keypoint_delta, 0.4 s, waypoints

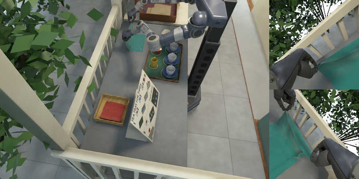R -34 1143 1620, -8 100 -3, -94 -8 -33, 0, tips 16 40 123, 17 55 124, 7 45 63, -10 43 56, -22 42 51. L -85 1143 1349, -17 99 1, 97 17 -16, 0, tips 16 -39 123, 16 -55 124, 7 -45 63, -10 -43 56, -22 -42 51. Base. Camera 1270, 0 82 57, 100 0 0

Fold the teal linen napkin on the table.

R528508494t500505498i500495498m500500501r500500500l501500501 L528509494500499501500499501t500497499i501504498m500500500r500500501l500500500 B500500500
